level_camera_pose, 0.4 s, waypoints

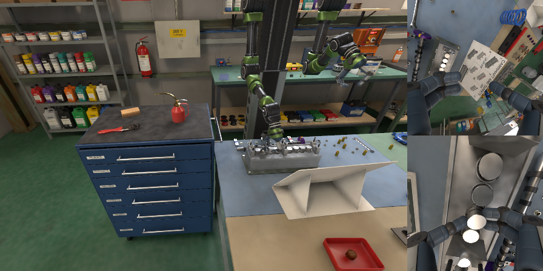R 373 697 879, -4 100 0, -38 -2 92, 22, tips 0 -19 129, 12 20 130, -12 19 131. L 710 337 908, -2 90 -43, 46 -38 -81, 44, tips 0 31 129, 12 -30 131, -12 -30 131. Base. Camera 802, -1 56 83, 100 2 0
R593674470496600500462498592022t500500500i500500500m500500500 L677584477498590457546462419044t500500500i500500500m500500500 B500500500

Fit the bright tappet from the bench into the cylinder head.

R593674470496600500462498592020 L677584477498590457545463419045m500499500
